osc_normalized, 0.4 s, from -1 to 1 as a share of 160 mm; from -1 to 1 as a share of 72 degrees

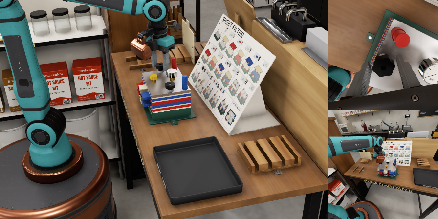R 490 -250 136, 1 0 -100, 46 -89 1, 44. Camera -73 -1692 897, 31 79 -52, 92 -39 -4

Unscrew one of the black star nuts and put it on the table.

[0.001, 0.000, -0.002, 0.004, 0.002, -0.445, 0.85]
